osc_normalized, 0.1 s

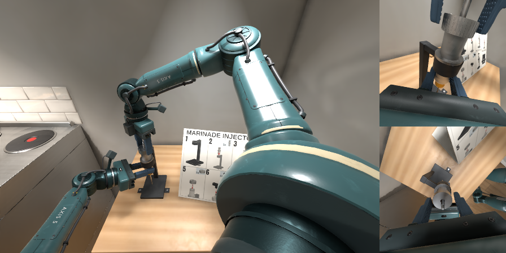R 474 -261 1017, -1 0 -100, -100 4 1, 53. L 475 -262 912, -21 -94 -26, -98 22 0, 33. Base. Head -49 32. Camera 88 -68 1351, 56 -64 -52, -75 -66 0

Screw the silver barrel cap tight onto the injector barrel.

[0.003, 0.002, -0.002, 0.001, 0.000, 0.302, 0.04, 0.000, 0.000, 0.000, 0.000, 0.000, 0.000, 0.99, 0.000, 0.000, 0.000, 0.000, 0.000]
